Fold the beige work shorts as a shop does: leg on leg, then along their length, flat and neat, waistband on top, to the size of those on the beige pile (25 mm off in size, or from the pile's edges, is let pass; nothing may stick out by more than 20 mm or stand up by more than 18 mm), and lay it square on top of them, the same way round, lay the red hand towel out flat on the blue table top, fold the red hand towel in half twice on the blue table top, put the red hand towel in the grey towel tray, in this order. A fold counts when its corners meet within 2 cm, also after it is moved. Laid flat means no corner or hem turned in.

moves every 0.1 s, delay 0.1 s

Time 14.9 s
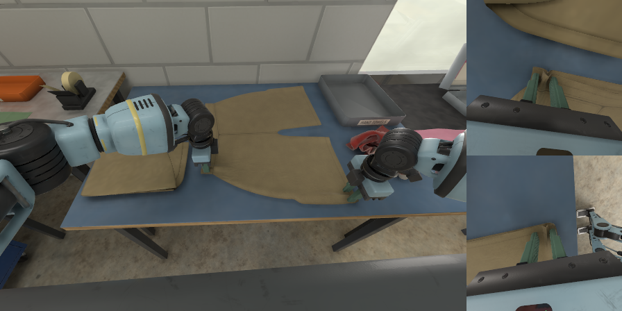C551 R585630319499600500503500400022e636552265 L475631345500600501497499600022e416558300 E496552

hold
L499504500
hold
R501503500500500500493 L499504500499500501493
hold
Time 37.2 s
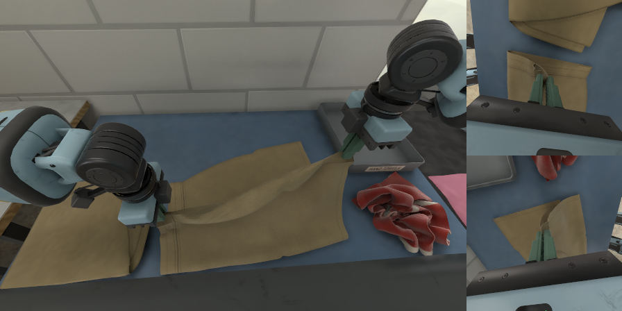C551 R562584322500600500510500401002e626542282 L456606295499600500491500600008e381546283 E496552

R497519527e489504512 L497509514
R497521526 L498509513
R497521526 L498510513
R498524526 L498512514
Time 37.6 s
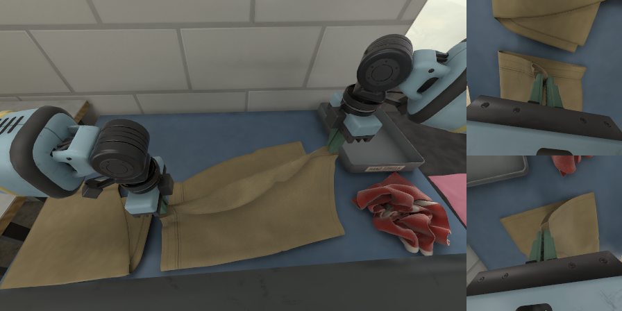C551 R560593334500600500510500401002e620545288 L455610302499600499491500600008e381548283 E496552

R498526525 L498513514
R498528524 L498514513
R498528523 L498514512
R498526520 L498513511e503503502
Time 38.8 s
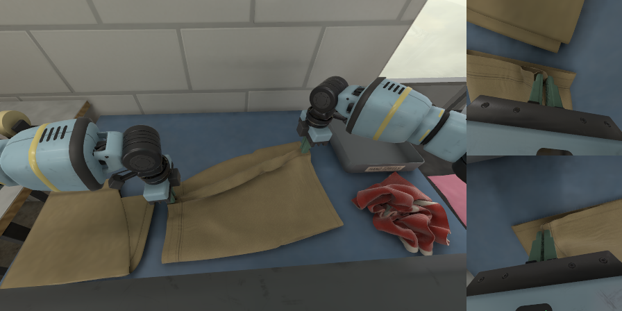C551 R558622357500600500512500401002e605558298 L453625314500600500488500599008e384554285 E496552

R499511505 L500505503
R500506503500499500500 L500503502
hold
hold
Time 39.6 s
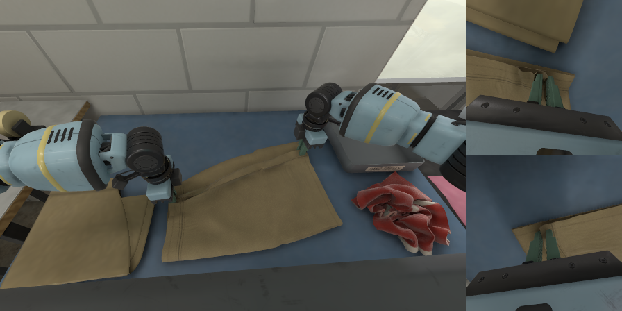C551 R557627359500600500514500401010e603560298 L453627315500600500487500599009e385556285 E496552

R499501505 L499500504500500500504
R499500505500500500511 L500500504500500500504
R499501504 L500500504
R499501504500500500510 L499500504500500500514
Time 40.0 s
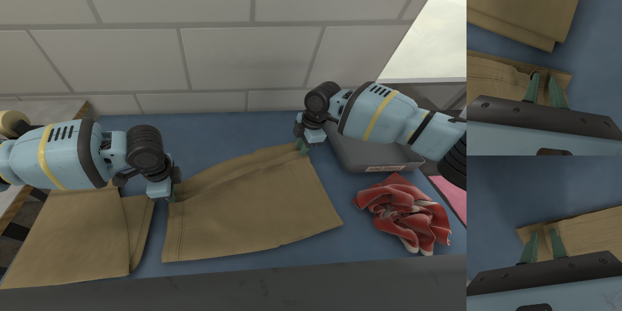C551 R557627361500600500514500401024e601559300 L453627317500600500487500599023e385555285 E496552

R500501503 L499500503
R500499502
R500497501 L500498501
R500495500 L500495500
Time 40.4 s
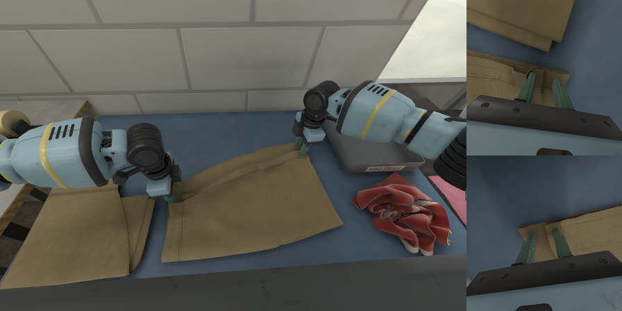C551 R557627362500600500514500401034e600559300 L453626318500600500487500599034e385555285 E496552

R500491499 L500491499
R501488498 L500488498
R501486497 L500487498
R501486496 L501487498
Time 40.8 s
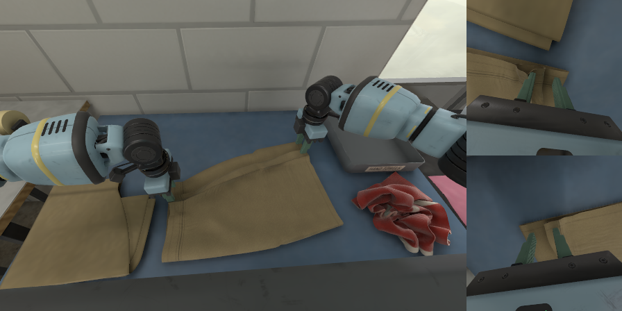C551 R557623362500600500514500401034e601558300 L453623317500600500487500599034e385554285 E496552

R500486497 L501487498e500491501
R500488497 L501489497
L500494498
hold
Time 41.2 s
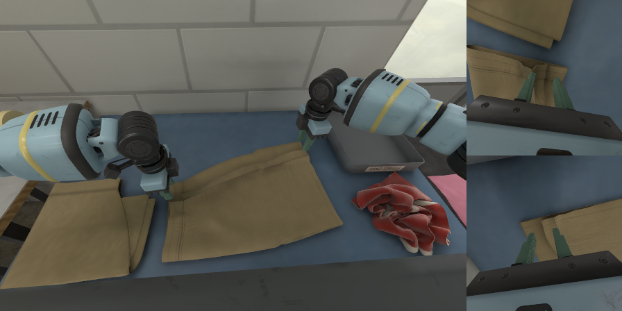C551 R557618360500600500514500401034e603555299 L453618316500600500487500599034e384551285 E496552

R500500500
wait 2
R500500497 L502500497
R501501493 L504500493
R502502491 L505501490
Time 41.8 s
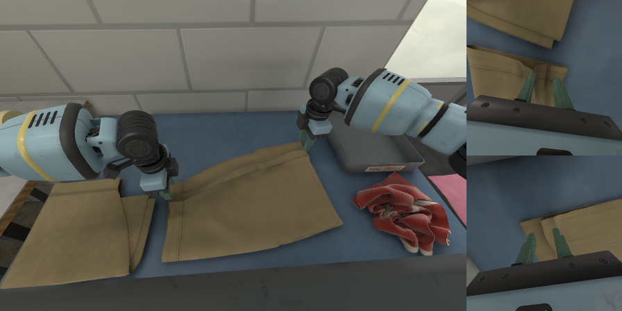C551 R557618359500600500514500401034e605556298 L454618316500600500486500599034e384551285 E496552

R502503490 L505501490
R501504491 L504502491
R501506493 L504502493
R501508495 L503505495
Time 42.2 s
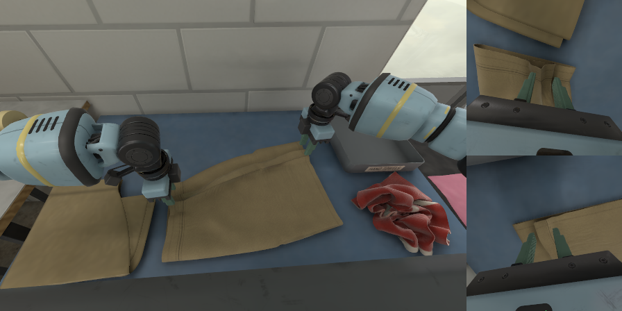C551 R558619356500600500514500401034e607556297 L455618312500600500487500599034e384552285 E496552

R501510497 L502508497
R500513499 L500512498
R500515499 L500515499
R500514499 L500515499
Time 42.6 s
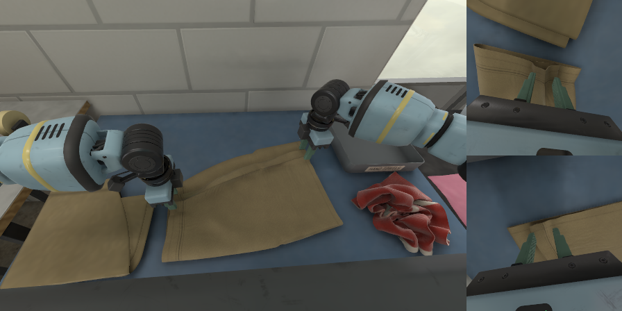C551 R558623354500600500514500401034e607558296 L456621310500600500487500599034e385553285 E496552

R500511500 L500512500
R500507500 L500507500
hold
hold
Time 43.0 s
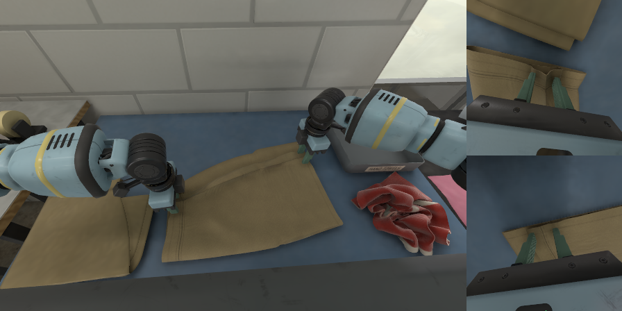C551 R558628354500600500514500401034e607560296 L456627310500600500487500599034e385556285 E496552

hold
R500501500
hold
R500502500
R500502500500500500490
R500502500500500500490
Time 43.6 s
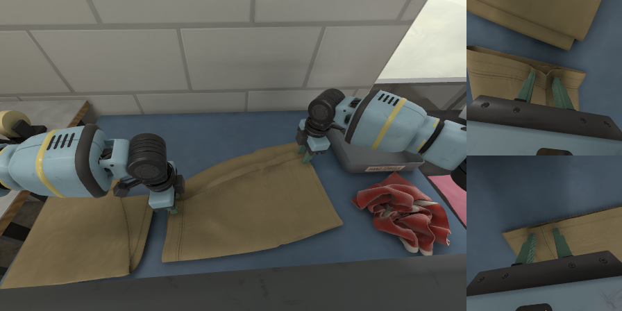C551 R558629354500600500514500401034e607561296 L456626310500600500487500599034e385556285 E496552

R500502500
hold
R500502499500500500492
hold
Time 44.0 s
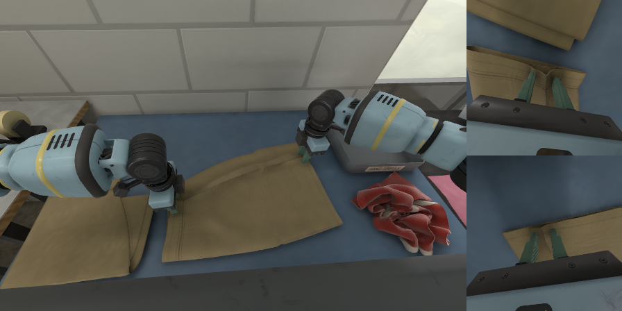C551 R558629354500600500514500401023e607561296 L456626310500600500487500599034e385556285 E496552

hold
hold
R500502500500500500492
hold
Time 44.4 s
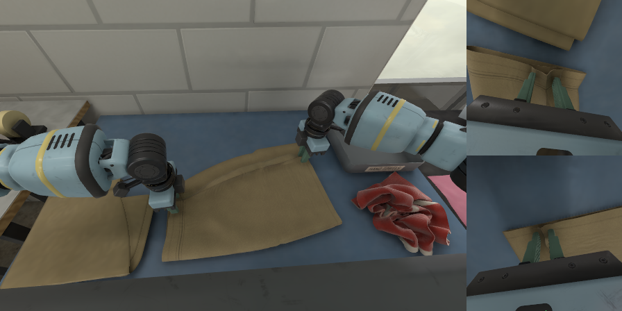C551 R558629354500600500514500401008e607561296 L456626310500600500487500599034e385556285 E496552

hold
hold
R500502500500500500495
hold
hold
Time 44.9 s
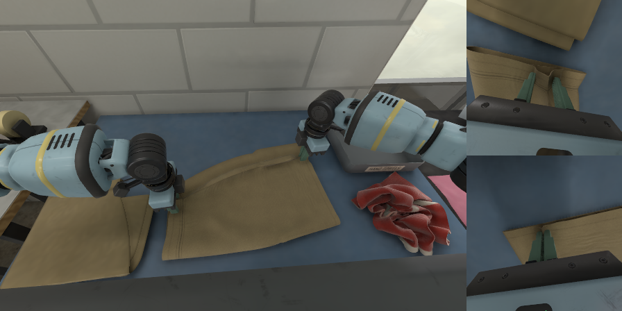C551 R558629354500600500514500401002e607561296 L456626310500600500487500599034e385556285 E496552

hold
hold
R500501500
hold
R500502500
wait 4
L500500500500500500490
hold
L500500500500500500497
hold
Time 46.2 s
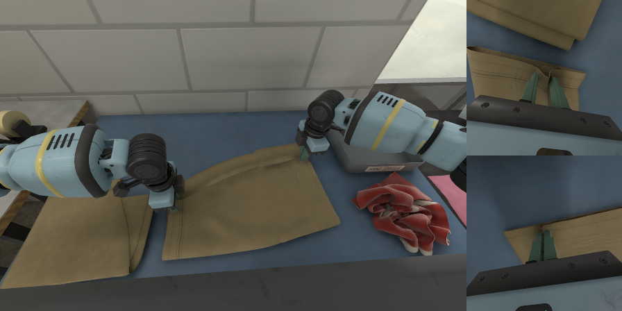C551 R558629354500600500514500401002e607561296 L456626310500600500487500599022e385556285 E496552

hold
hold
L500500500500500500490
hold
hold
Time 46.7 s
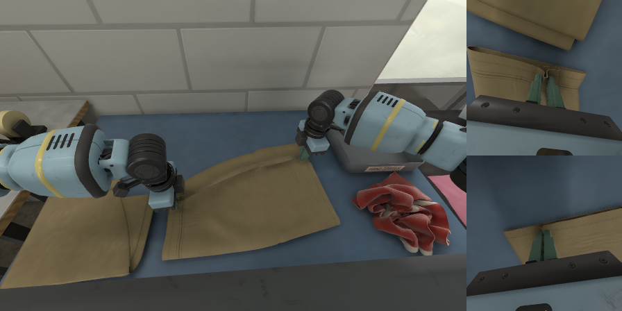C551 R558629354500600500514500401002e607561296 L456626310500600500487500599012e385556285 E496552

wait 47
L500501501500500500494
L500501501500500500494
L500500500500500500494
hold
hold
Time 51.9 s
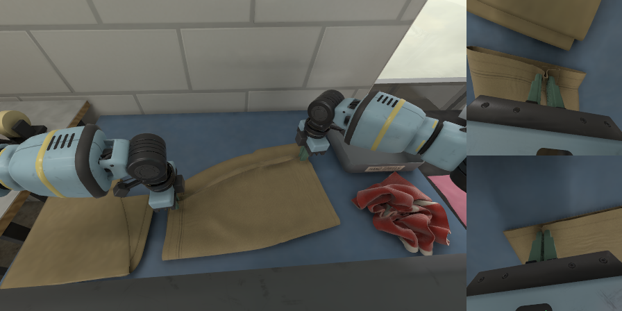C551 R558629354500600500514500401002e607561296 L456626310500600500487500599012e385556285 E496552

hold
hold
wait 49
R500498500 L500498501
R500495500 L500496501
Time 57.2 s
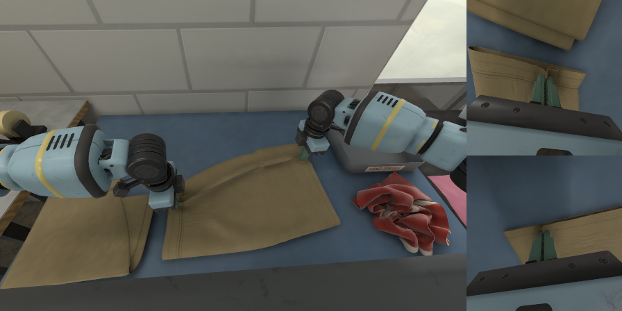C551 R558629354500600500514500401002e607561296 L456626310500600500487500599004e385556285 E496552

R500492501 L499495501
R500490501 L499495501
R499489502 L499494502
R500489502 L499494502
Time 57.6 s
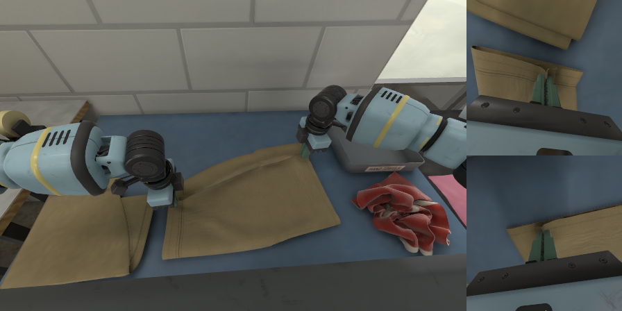C551 R558625354500600500514500401002e607560296 L456624311500600500487500599004e385555285 E496552

R500489502 L499494503
R500490503 L499495504
R499491504 L499495505e501494502
R499492504 L498496505
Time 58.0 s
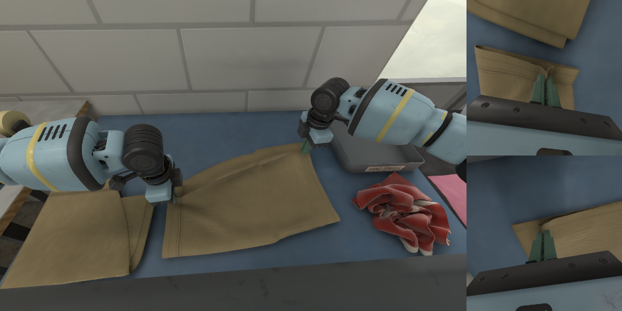C551 R558620356500600500514500401002e607557297 L456621312500600500487500599004e385553285 E496552

R500495504 L498497505499500500500
R500497505499500500500 L498498506498500500500
R499499506 L498499507494500500500
R499501507498500499500 L498500507489500499500
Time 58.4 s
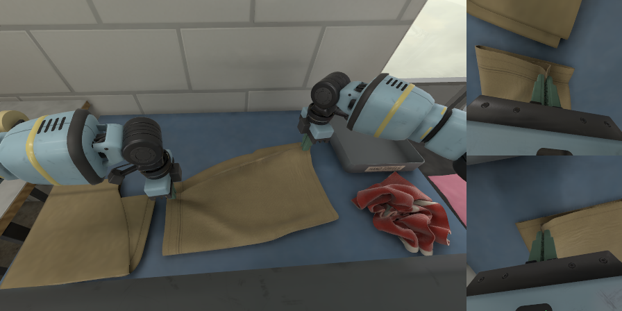C551 R558619358500600499514499401002e606557298 L455620315500600498487502599004e385552286 E496552

R500503508498501499500 L498501508486500499500
R500503509498500500500 L498501509486500499500
R500504509498500500500 L497502509486500500500
R499504509497500500500 L497502509486500499500
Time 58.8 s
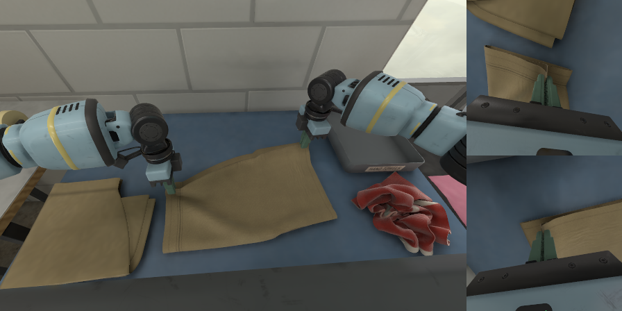C551 R558620361500600496514496401002e602557300 L454621318501597478487522597004e389553288 E496552

R499505509497500499500 L498501509487500499500
R499504509498500499500 L498501508487500499500
R500504507 L498502506489500499500
R501504506498500500500 L498503505491500500500
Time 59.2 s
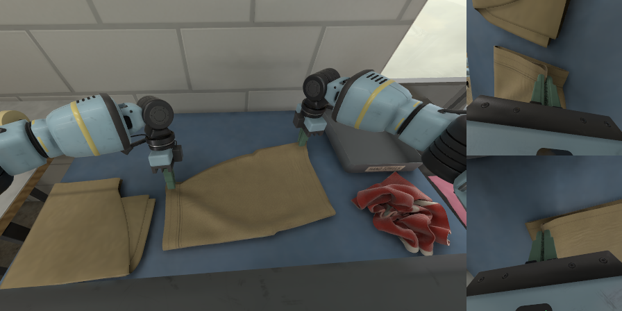C551 R557622365501600493513493401002e595558303 L453622322503590457487543589004e397556293 E496552

R500505505 L498503505492500500500
R499505505498500500500 L499503504493500500500
R500505504498500499500 L499504503493500500500e512502505
R500504503498500499500 L499504503493500500500e513501505
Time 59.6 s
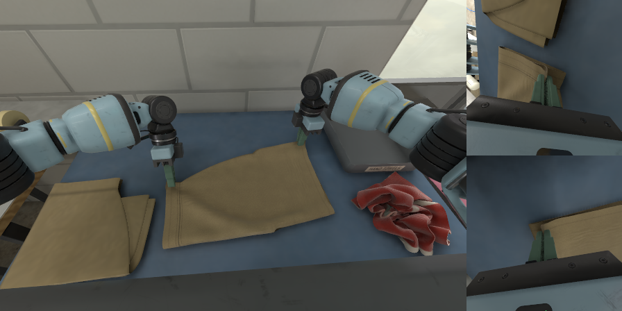C551 R557624367501599489514489402002e590559305 L452623323503585447487553584004e403558295 E496552

R501504503 L498504503494500500500
R500505503499500500500 L499504502495500499500
R500505503498500500500 L499505501495500499500
R500504503 L499504501495501500500
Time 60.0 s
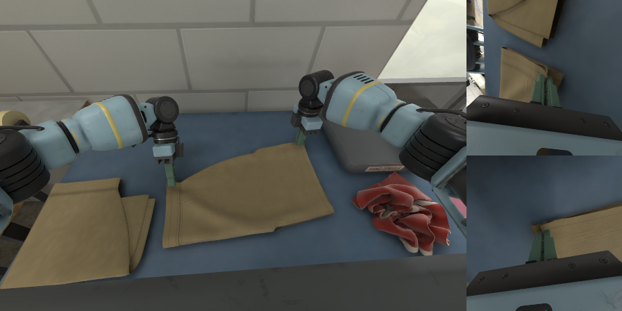C551 R557626368501599487513487402002e588560306 L452625324504581441488559580004e406560296 E496552

R500503502499500500500 L499503500496501500500
R501503501 L500503500497500500500
R500502501
L500501500499500500500
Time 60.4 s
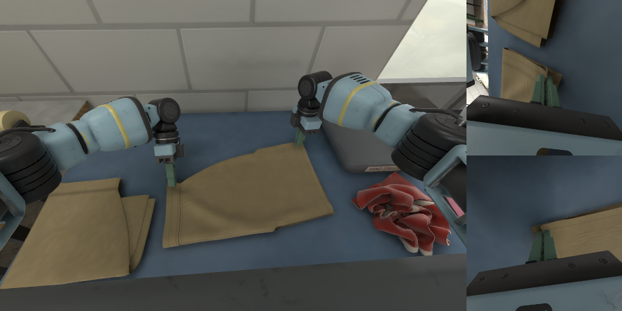C551 R557627369501599486514486402003e585560306 L452626325504577436488564576004e410562297 E496552

hold
hold
R500501500499500500510 L500500500500500500496
R500501500499500500504
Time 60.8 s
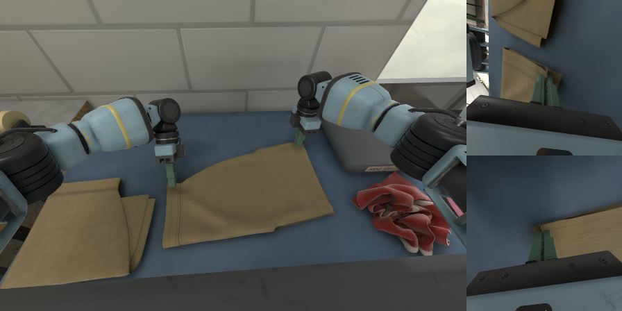C551 R557627369501599486514486402004e585560306 L452626325504577436488564576004e410562297 E496552

R500500500500500500497 L499500501500500500505
R500500500
R500501501500501500505 L500499501500500500504
hold
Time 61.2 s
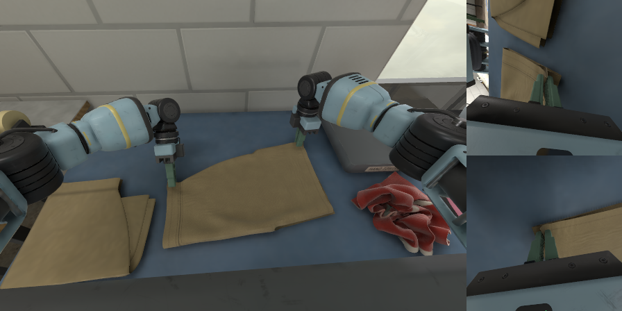C551 R557627369501599486513486402010e584560307 L451626325504577436488564576010e410562297 E496552

R500501502500500500505 L500499501500500500505
R500501502 L500499501
R500501502500500500503 L500499502500500501503
R500500503501500500500 L499500503502500501500
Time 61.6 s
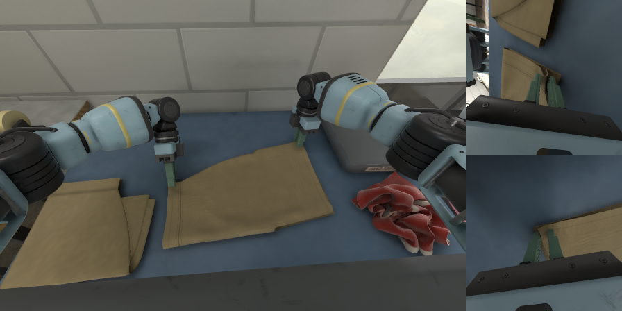C551 R557628370501599485513485402018e583561307 L451626325504577436488564576018e411562297 E496552

R499500505502500500500 L499500504505500500500
R499500507503500500500 L499501505510500500500
R499500509504500501500 L499501507513500501500
R499500511505500501500 L499501509515500501500
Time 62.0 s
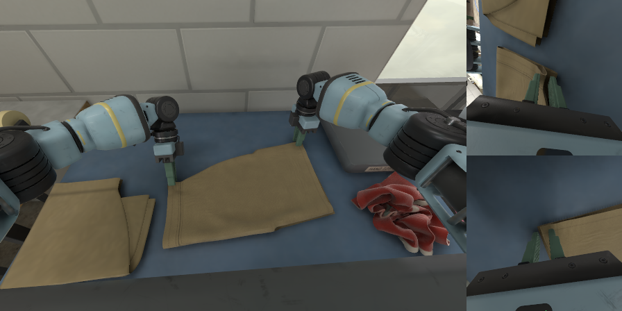C551 R557628372501599489513489402018e582560307 L451626327504583444488556582018e408560297 E496552

R499501512505500500500 L499501510516500501500
R499501511505500500500 L498501510516500501500
R499500510505500500500 L498501509515500501500e485491495
R500499506504500500500 L499500507513500501500
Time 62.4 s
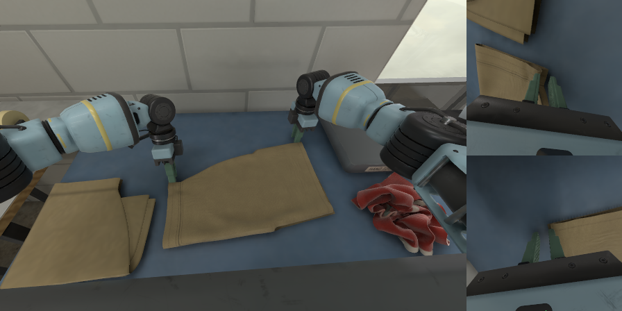C551 R557628377500600496513496401018e580560307 L451626331502594465487535593018e401557295 E496552

R500498503503500500500 L500498504512500501500
R500495500 L500495503510500501500
R500491499 L500492502508500501500
R500488498 L499489501507500500500
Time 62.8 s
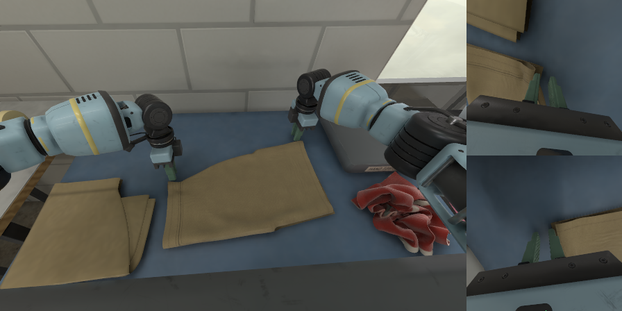C551 R557626378500600499513499401018e583560307 L450624333500598482487518597018e395554292 E496552

R500486497e509490500 L500487500507500500500
R500484497 L500486500507500500500
R501483496 L500486499506500501500
R500483496 L500486499506500501500
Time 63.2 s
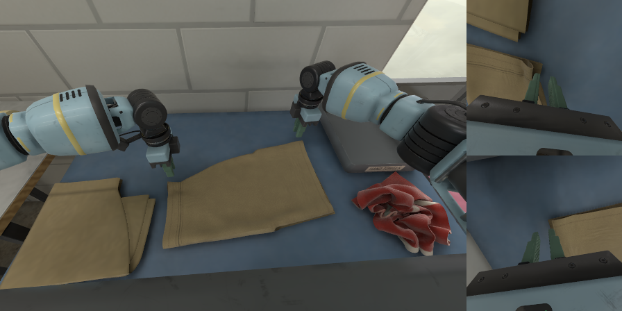C551 R557620377500600499513499401018e586556307 L450619333500600491487509599018e392551291 E496552

R501485495 L500486499505500500500
R500487495 L500488499504500500500
R500488496 L500490499504500500500e496491498
R500493498 L500494499
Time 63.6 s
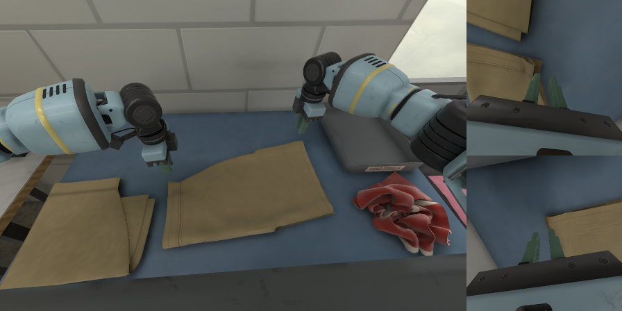C551 R557613375500600499513499401018e590553306 L450613333500600499487501599018e388547289 E496552

R500498499
hold
hold
L501501495500500500497
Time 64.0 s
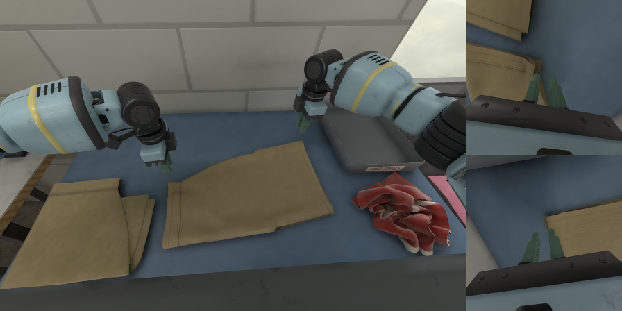C551 R557613374500600499513499401018e590553306 L450613333500600500487500599018e388546289 E496552

L502503489500500500492
L502505486
L502507485500500500489
L502509486
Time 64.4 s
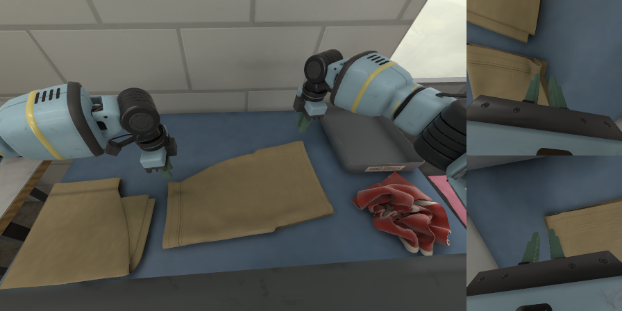C551 R557613374500600499513499401018e590553306 L451614328500600500487500599018e387547288 E496552

L502510489
L501512493499500500492
L500514496
L500515501
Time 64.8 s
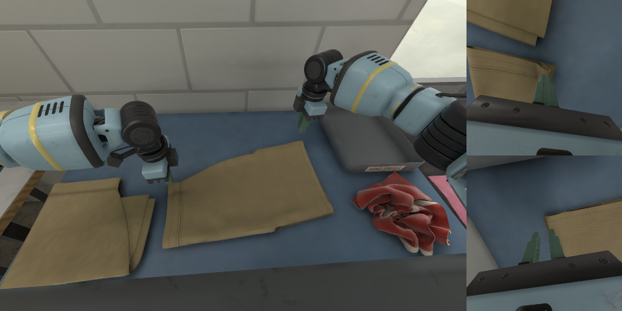C551 R557613374500600499513499401018e590553306 L452619324500600500487500599000e386549287 E496552

L500516504
L500515505
L500512504
L500508504
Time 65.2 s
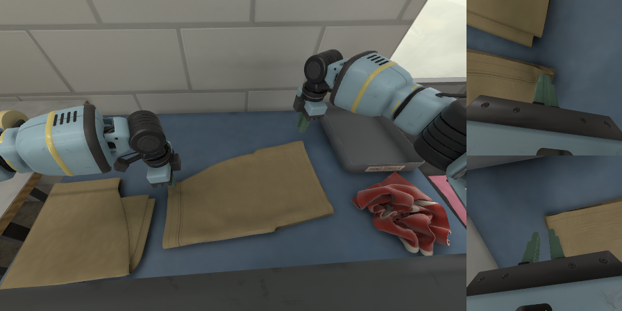C551 R557613374500600499513499401018e590553306 L452626325500600499487501599000e387553287 E496552

L500506503
L500504502
hold
hold
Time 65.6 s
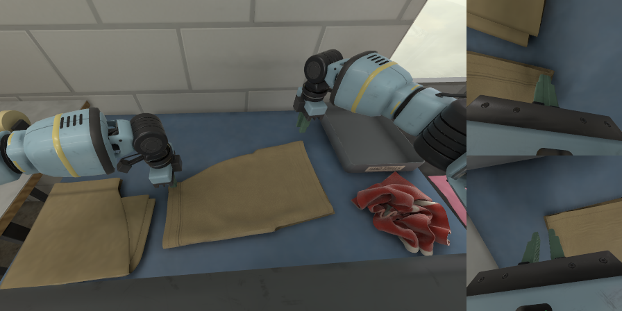C551 R557613374500600499513499401018e590553306 L452628326500600499487501599000e388554288 E496552

hold
L500500500
L500502500
L500503500
L500504500
L500504500
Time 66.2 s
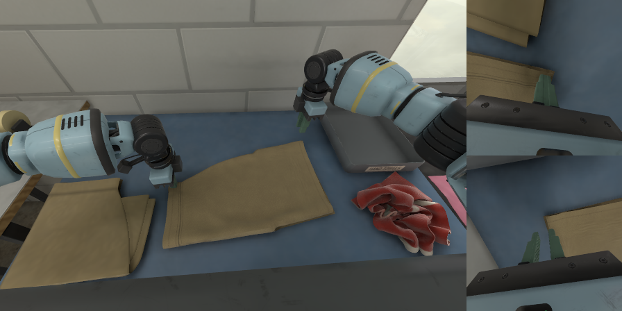C551 R557613374500600499513499401018e590553306 L452628326500600499487501599000e388555288 E496552

L500504500
L500504500
L500504500
L500504500
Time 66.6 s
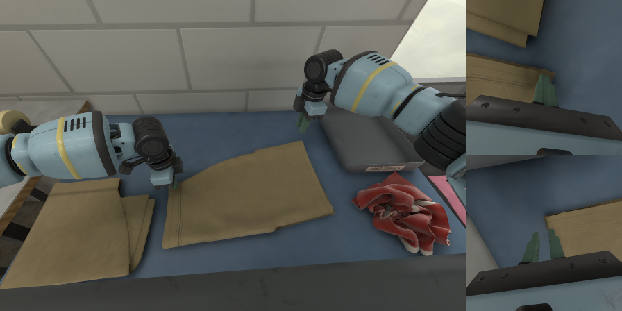C551 R557613374500600499513499401018e590553306 L452630326500600500487500599000e388556288 E496552

L500504500
hold
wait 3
L500497499
L500490499
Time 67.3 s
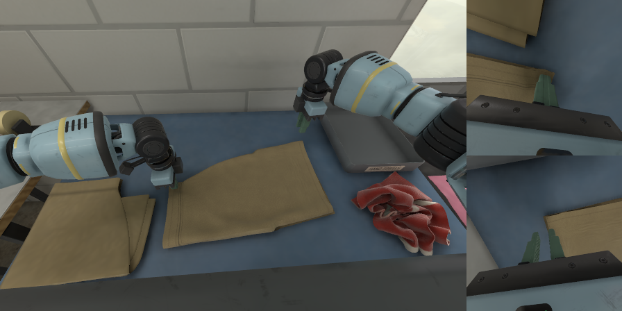C551 R557613374500600499513499401018e590553306 L452630327500600499487500599000e388556288 E496552

L501482499
L501476499
L501474499
L501475499
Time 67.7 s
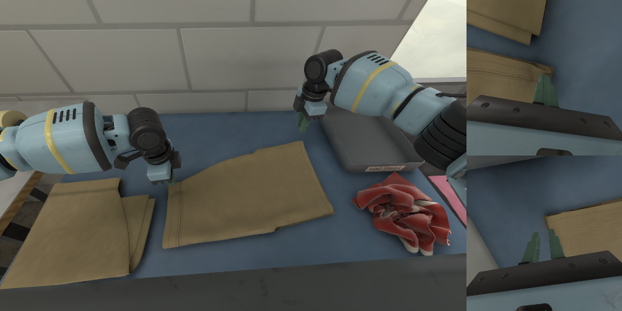C551 R557613374500600499513499401018e590553306 L452621326500600500487500599000e387552287 E496552

L501478499
L501484499
L500491500
hold
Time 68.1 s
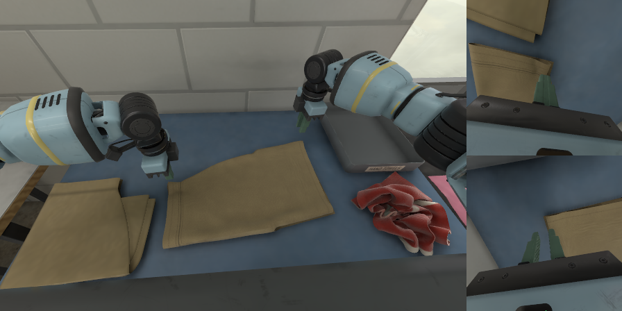C551 R557613374500600499513499401018e590553306 L452614326500600500487500599000e386549287 E496552

L500500500
L500500500
R500499500500499500503 L501500499500499500510
R496498499500496500500 L505499497500496500507
R492498497500493500505 L511498495500493500508e505496504
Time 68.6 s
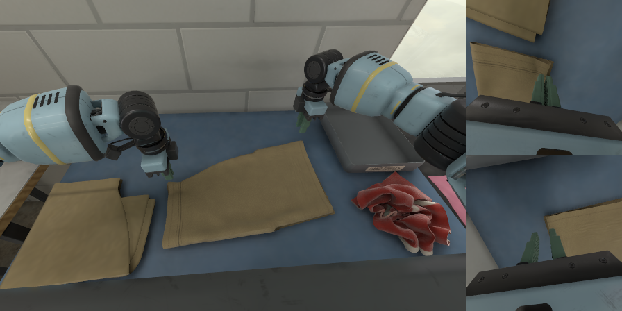C551 R557613374500600499514499401021e590553306 L453613325500600500485500599010e386549287 E496552

R489498496500491500500 L515497493500491500500
R489497496500489501505 L518496492500489500508
R487497495500487501500 L520496491500487500500
R486497494500486500506 L521497491500486500509
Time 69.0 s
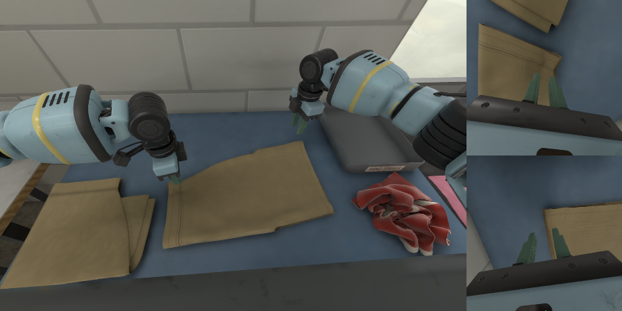C551 R552612373500600499528500404031e590553306 L459612322500600500471500596019e390548290 E496552

R484497493500485500500 L523497490500486500500
R483498493500484500507 L524497489500485500510
R483498493500484500500 L525498489500483500500
R482499492500483500507 L527499489500482500510
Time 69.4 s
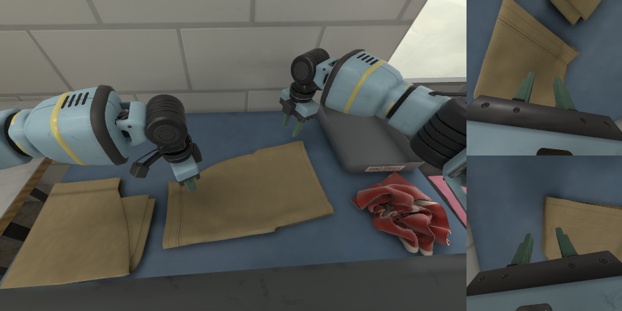C551 R545611370500600500549500413044e589553307 L469611318500600500451500587038e396549293 E496552

R482499491500482500500 L527499489500482500500
R481499491500482501508 L528499488500482500511
R481499491500482501500e496497502 L528499488500482500500e523500509
R480500490500481500506 L528499489500481500506
